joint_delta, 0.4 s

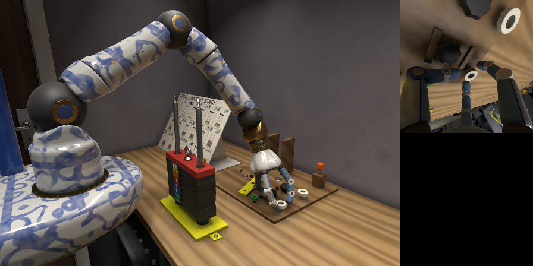R joints -7 55 -20 95 -21 30 102, 550 -185 34, 1 -46 -89, 2 -89 46, 40, tips 0 -20 132, 27 16 150, -28 16 150. Torso joints 578. Base. Camera 21 -615 431, 52 81 -28, 84 -54 -3

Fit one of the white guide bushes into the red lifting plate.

R500500500500500500500473t500500501i483490498m517491498
